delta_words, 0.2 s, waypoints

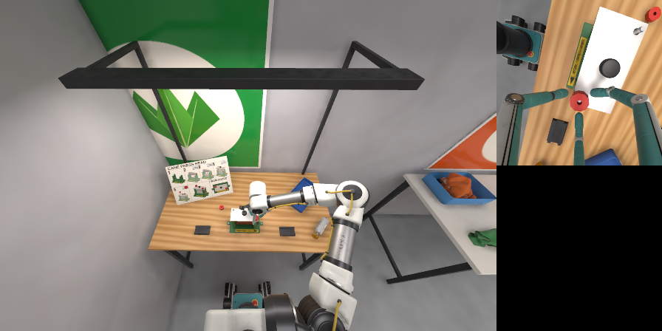R 42 949 412, 0 100 0, 24 0 97, 45, tips 0 -29 200, 25 14 199, -25 14 199. Base. Camera 1114, 0 76 66, 100 0 0

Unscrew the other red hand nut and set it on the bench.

R right 0 cw 39 close 1t500500500i500500500m500500500 B500500500
